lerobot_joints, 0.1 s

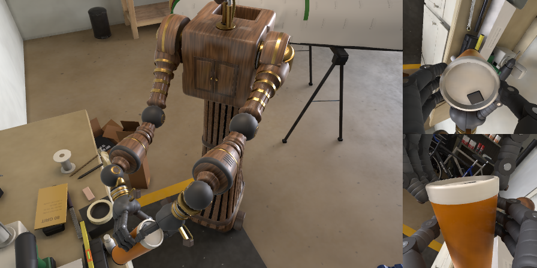R joints 47 -6 51 56 -55 -8, 798 -3 272, 59 74 -31, 76 -38 53, 71, tips 0 -48 144, 23 42 146, 0 41 147, -23 40 147. L joints 71 -6 30 -150 81 -26, 785 35 310, 28 -55 -79, 76 -37 53, 79, tips 0 48 144, 23 -41 146, 0 -48 146, -23 -43 145. Torso joints 921. Camera 1135 326 1165, -66 -25 -70, -36 93 1
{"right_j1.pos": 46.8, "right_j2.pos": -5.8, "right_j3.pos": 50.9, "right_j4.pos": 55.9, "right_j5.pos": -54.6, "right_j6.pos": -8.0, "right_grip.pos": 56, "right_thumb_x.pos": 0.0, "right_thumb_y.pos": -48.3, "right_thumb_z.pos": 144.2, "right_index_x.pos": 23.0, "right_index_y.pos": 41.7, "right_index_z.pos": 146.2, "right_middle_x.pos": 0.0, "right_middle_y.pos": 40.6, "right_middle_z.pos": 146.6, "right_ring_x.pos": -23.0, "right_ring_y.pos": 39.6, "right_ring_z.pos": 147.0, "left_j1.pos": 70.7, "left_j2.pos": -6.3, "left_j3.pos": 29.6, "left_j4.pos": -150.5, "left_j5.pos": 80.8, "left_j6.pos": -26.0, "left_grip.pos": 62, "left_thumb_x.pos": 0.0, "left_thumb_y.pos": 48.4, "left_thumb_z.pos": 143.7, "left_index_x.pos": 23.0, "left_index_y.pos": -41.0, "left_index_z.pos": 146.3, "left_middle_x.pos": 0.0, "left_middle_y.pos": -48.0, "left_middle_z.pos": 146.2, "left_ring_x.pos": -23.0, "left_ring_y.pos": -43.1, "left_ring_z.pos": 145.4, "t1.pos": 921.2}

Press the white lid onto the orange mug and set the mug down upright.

{"right_j1.pos": 46.8, "right_j2.pos": -6.1, "right_j3.pos": 51.3, "right_j4.pos": 56.1, "right_j5.pos": -54.7, "right_j6.pos": -7.4, "right_grip.pos": 44, "right_thumb_x.pos": 0.0, "right_thumb_y.pos": 3.7, "right_thumb_z.pos": 127.6, "right_index_x.pos": 23.0, "right_index_y.pos": 13.5, "right_index_z.pos": 140.5, "right_middle_x.pos": 0.0, "right_middle_y.pos": 10.9, "right_middle_z.pos": 140.4, "right_ring_x.pos": -23.0, "right_ring_y.pos": 10.4, "right_ring_z.pos": 140.5, "left_j1.pos": 70.3, "left_j2.pos": -6.4, "left_j3.pos": 30.9, "left_j4.pos": -150.8, "left_j5.pos": 81.4, "left_j6.pos": -25.6, "left_grip.pos": 50, "left_thumb_x.pos": 0.0, "left_thumb_y.pos": -3.7, "left_thumb_z.pos": 127.5, "left_index_x.pos": 23.0, "left_index_y.pos": -11.3, "left_index_z.pos": 139.3, "left_middle_x.pos": 0.0, "left_middle_y.pos": -18.0, "left_middle_z.pos": 142.4, "left_ring_x.pos": -23.0, "left_ring_y.pos": -13.8, "left_ring_z.pos": 140.3, "t1.pos": 921.2}
